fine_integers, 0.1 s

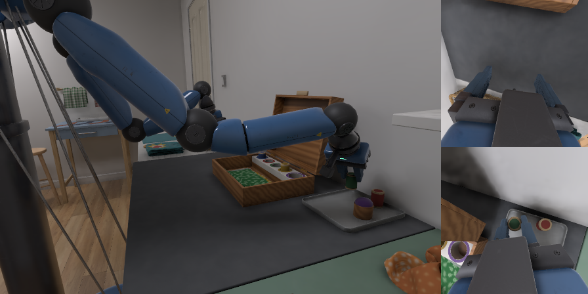R 730 -418 77, 60 21 -78, 33 -94 0, 29. L 581 130 105, 24 -5 -97, -95 17 -24, 94. Base. Camera 107 -834 332, 44 87 -24, 89 -46 -4
72955,-41811,7712,-28201,-4761,-10028,2901,58138,12986,10515,-19051,22813,-2863,9400,0,0,0

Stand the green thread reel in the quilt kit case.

71359,-41645,8885,-28297,-4511,-10071,2632,58133,12992,10517,-19050,22811,-2863,9400,3,4,-1
